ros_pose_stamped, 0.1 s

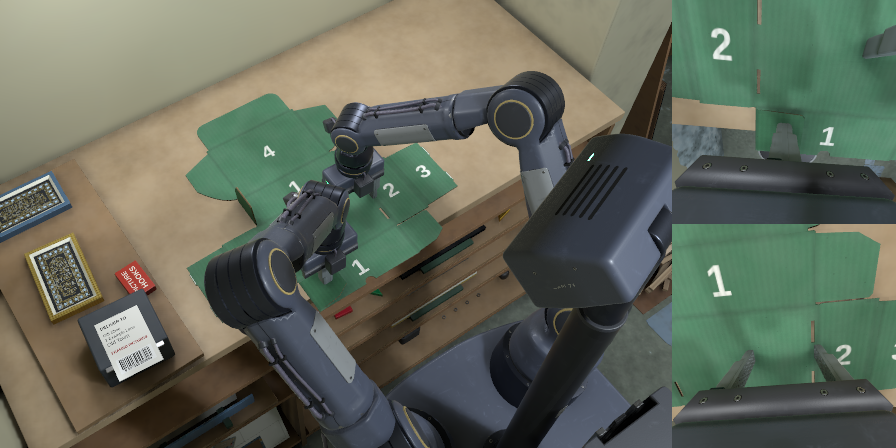R 519 -63 15, 1 0 -100, 0 -100 0, 85. L 406 74 22, -1 1 -100, 1 -100 -1, 0. Base. Camera -183 433 1239, 46 -30 -83, -55 -83 -1
right_pose: {position: {x: 0.5189, y: -0.0634, z: 0.0149}, orientation: {x: 1.000, y: 0.001, z: 0.005, w: 0.000}}
right_gripper: {position: 0.0848}
left_pose: {position: {x: 0.4063, y: 0.0736, z: 0.0223}, orientation: {x: -1.000, y: -0.003, z: 0.006, w: 0.004}}
left_gripper: {position: 0.0000}
base: {forward: 0.0000, left: 0.0000, turn_left: 0.000}

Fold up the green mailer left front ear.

right_pose: {position: {x: 0.5160, y: -0.0637, z: 0.0011}, orientation: {x: 1.000, y: 0.000, z: -0.001, w: 0.000}}
right_gripper: {position: 0.0850}
left_pose: {position: {x: 0.4563, y: 0.0782, z: 0.0266}, orientation: {x: -1.000, y: -0.005, z: 0.001, w: 0.001}}
left_gripper: {position: 0.0400}
